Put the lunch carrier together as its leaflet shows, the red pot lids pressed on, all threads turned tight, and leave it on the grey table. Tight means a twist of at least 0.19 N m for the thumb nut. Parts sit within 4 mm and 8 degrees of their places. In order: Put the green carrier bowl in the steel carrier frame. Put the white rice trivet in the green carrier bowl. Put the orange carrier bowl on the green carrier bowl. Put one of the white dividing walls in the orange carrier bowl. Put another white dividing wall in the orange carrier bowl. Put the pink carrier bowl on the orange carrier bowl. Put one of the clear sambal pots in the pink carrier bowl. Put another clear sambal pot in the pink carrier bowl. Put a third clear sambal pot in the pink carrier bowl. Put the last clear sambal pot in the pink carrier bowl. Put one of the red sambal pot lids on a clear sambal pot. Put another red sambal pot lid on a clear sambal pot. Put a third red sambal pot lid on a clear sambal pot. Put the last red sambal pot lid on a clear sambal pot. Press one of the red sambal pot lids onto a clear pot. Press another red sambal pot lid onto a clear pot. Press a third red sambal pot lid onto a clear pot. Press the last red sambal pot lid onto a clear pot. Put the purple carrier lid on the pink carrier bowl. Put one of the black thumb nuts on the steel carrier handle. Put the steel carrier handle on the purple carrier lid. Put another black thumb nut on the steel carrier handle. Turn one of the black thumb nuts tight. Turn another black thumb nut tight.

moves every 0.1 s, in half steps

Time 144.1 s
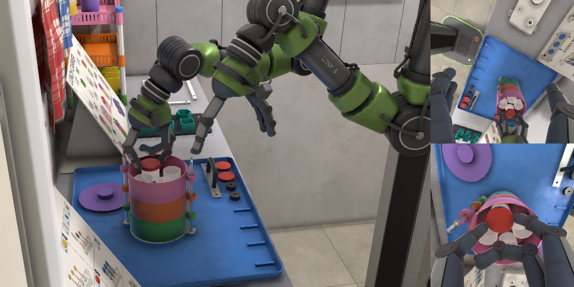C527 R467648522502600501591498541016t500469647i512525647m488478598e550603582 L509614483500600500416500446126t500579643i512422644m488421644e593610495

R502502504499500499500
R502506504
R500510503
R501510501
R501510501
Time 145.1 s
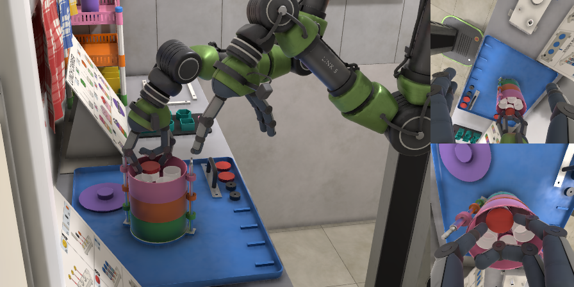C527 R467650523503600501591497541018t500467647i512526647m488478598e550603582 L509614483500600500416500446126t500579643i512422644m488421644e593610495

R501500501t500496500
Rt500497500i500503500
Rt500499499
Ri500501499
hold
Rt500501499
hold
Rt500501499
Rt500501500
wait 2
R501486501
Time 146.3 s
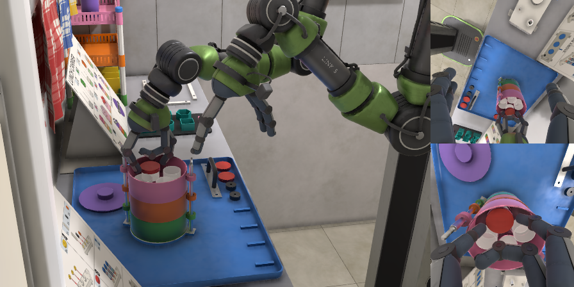C527 R467650523503600501591497541021t500466646i512529647m488478598e550603582 L509614483500600500416500446126t500579643i512422644m488421644e593610495

R503470503
R500444508500506500500
R498428517500512500500
R487422537500522500500
R479432560500530500500
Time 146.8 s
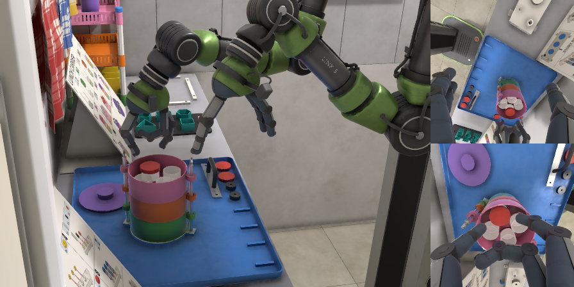C527 R466639526502600500594498534021t500466646i512529647m488478598e549603582 L509614483500600500416500446126t500579643i512422644m488421644e593610495

R469464586501538499500
R462500604501544499500
R458540617501548499500
R457568619500550500500
R458590617501550501500
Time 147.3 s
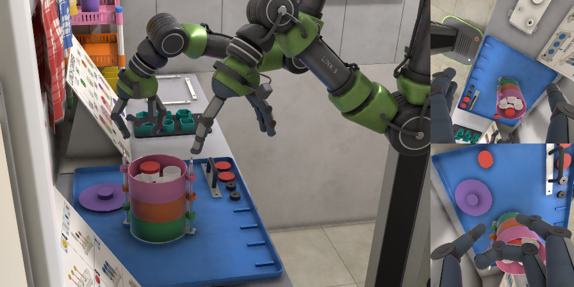C527 R458643546504600499600497505021t500466646i512529647m488478598e548604587 L509614483500600500416500446126t500579643i512422644m488421644e593610495

R461602612501548501500
R464610606501548501500
R466616600501548501500
R469618592501548501500
R471616580501546501500
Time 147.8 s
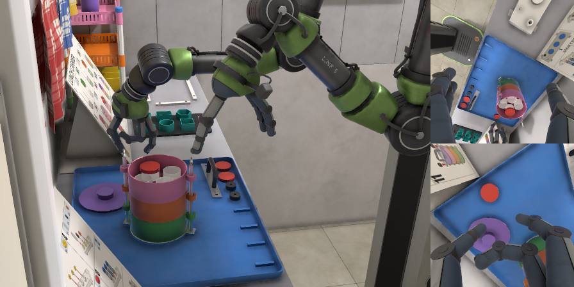C527 R450665566503600499596497472021t500466646i512529647m488478598e547604592 L509614483500600500416500446126t500579643i512422644m488421644e593610495

R477606566501540501500
R483590550501534501500
R491562533
hold
R500510506499504501500
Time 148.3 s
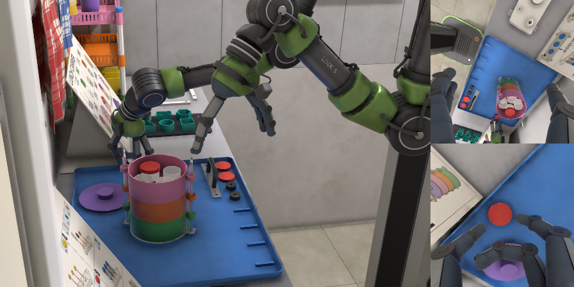C527 R447679574503600499589497455021t500466646i512529647m488478598e542602592 L509614483500600500416500446126t500579643i512422644m488421644e593610495

hold
hold
hold
R503508500
R503518500501500501500
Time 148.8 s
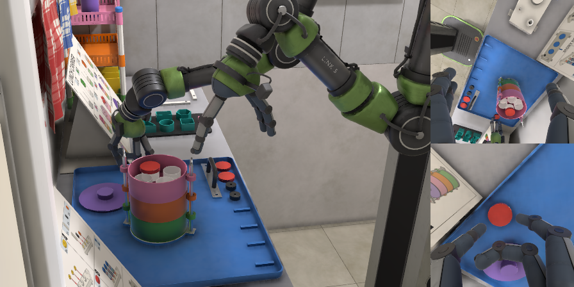C527 R447680574503600498589497455021t500466646i512529647m488478598e542602592 L509614483500600500416500446126t500579643i512422644m488421644e593610495

R503526500
R501526499
R501522499
R501516499
hold
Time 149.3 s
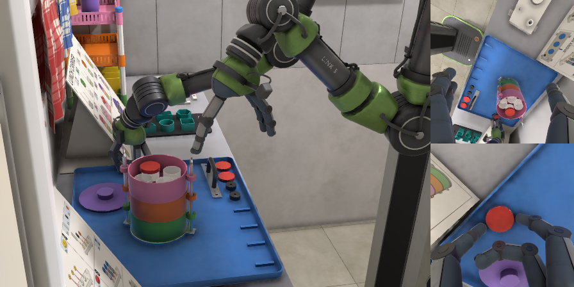C527 R447685574502600499589498455020t500466646i512529647m488478598e540602592 L509614483500600500416500446126t500579643i512422644m488421644e593610495

hold
hold
Rt500499499
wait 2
Rt500498500i500498500
Rt500502501i500498501
hold
Ri500498501
Ri500497500
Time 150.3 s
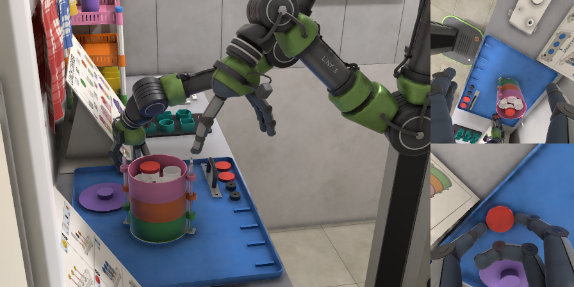C527 R447685574502600499589498455019t500466646i512528647m488478598e540601591 L509614483500600500416500446126t500579643i512422644m488421644e593610495

Ri500497500
Ri500496500
hold
Ri500496500
Ri500496499
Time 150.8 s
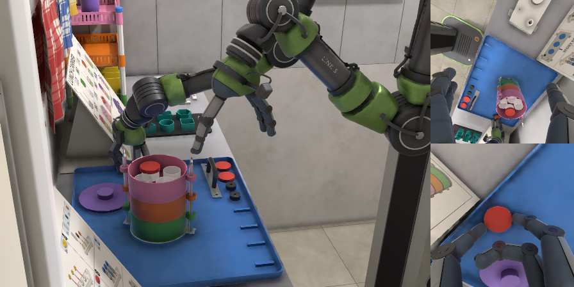C527 R447685574502600499589498455017t500467646i512523648m488478598e540601591 L509614483500600500416500446126t500579643i512422644m488421644e593610495

Ri500495499
hold
Ri500497499
hold
R503500500
R503490500
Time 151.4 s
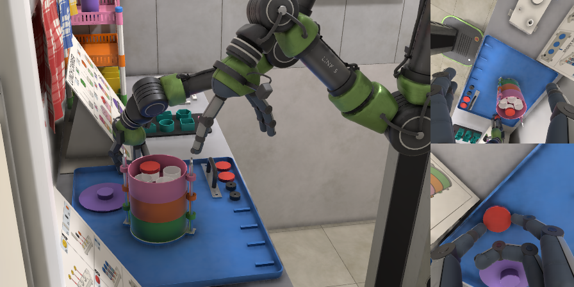C527 R447685574502600499589498455017t500466646i512521647m488478598e540601591 L509614483500600500416500446126t500579643i512422644m488421644e593610495

R504476498500502500500
R508450491500506500500
R512426481500512500500
R523400461500520500500
R532384442500526500500
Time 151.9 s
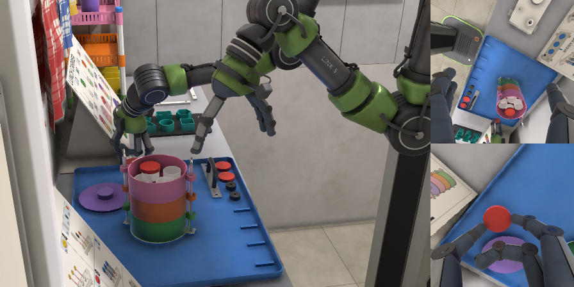C527 R449673570502600499586498448016t500466646i512521647m488478598e544603591 L509614483500600500416500446126t500579643i512422644m488421644e593610495

R543376419500532500500
R553380402499536499500
R563388386499538499500
R567398376500538497500
R572408368501538499500
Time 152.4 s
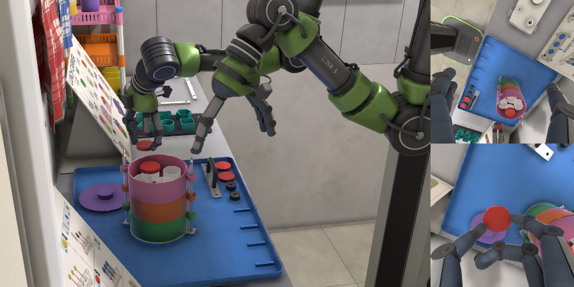C527 R459653553501600498573498431016t500466646i512521647m488478598e546602585 L509614483500600500416500446126t500579643i512422644m488421644e593610495

R573420363501538499500
R573440363500538500500
R569462368499536499500
R560490386499532499500
R548514411499524499500
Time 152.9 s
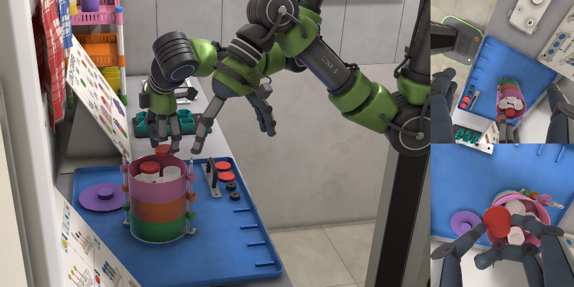C527 R473642525501600498552498415016t500466646i512521647m488478598e544598572 L509614483500600500416500446126t500579643i512422644m488421644e593610495

R534530444499516499500
R522536468500510500500
R512528487
R504516496
hold
